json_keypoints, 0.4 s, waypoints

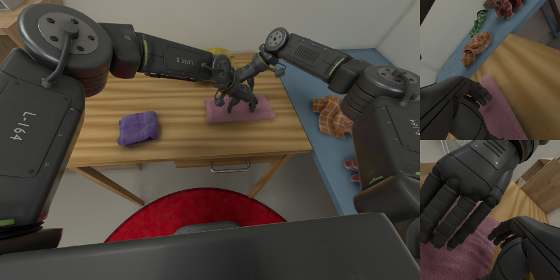R 601 -171 829, 0 2 -100, 1 100 2, 65, tips 12 0 105, 18 78 105, 4 78 105, -11 79 102, -23 79 90. L 515 -158 830, 10 -2 -99, 1 100 -2, 65, tips 13 0 104, 18 -78 105, 3 -78 105, -10 -79 102, -24 -79 90. Base. Head -6 57. Camera 124 -8 1264, 53 -5 -84, -10 -100 0
{"right": {"points": [601.5, -173.7, 949.2, 600.7, -213.7, 828.3, 601.5, -128.7, 830.0], "thumb": [12.4, 0.2, 104.6], "index": [17.9, 77.6, 105.0], "middle": [3.8, 78.1, 105.1], "ring": [-10.8, 78.7, 102.4], "little": [-23.3, 79.4, 90.1]}, "left": {"points": [502.4, -155.2, 949.1, 515.1, -114.9, 829.0, 514.0, -200.2, 830.5], "thumb": [12.8, 0.0, 104.4], "index": [17.7, -78.3, 105.4], "middle": [3.4, -77.6, 104.9], "ring": [-10.4, -78.8, 102.5], "little": [-23.6, -79.1, 89.8]}, "base": [0.0, 0.0, 0.000], "head": [-0.100, 1.000]}

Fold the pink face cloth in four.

{"right": {"points": [601.3, -168.1, 919.2, 601.3, -209.0, 798.6, 602.1, -124.0, 799.7], "thumb": [12.5, 0.3, 104.6], "index": [17.9, 77.8, 105.0], "middle": [3.8, 78.3, 105.1], "ring": [-10.8, 78.9, 102.4], "little": [-23.3, 79.7, 90.2]}, "left": {"points": [505.0, -162.4, 918.6, 516.4, -121.9, 798.4, 515.9, -207.2, 799.9], "thumb": [12.8, -0.1, 104.4], "index": [17.6, -78.5, 105.3], "middle": [3.4, -77.8, 104.9], "ring": [-10.4, -79.0, 102.4], "little": [-23.6, -79.2, 89.8]}, "base": [0.0, 0.1, 0.000], "head": [-0.100, 0.998]}
